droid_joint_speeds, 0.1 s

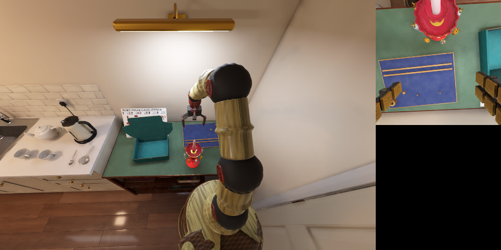R joints 11 18 19 98 0 44 10, 581 -105 342, -1 0 -100, 36 93 0, 132. Torso joints 415. Base. Camera 49 161 1081, 58 -24 -78, -38 -93 0

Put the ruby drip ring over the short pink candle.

done
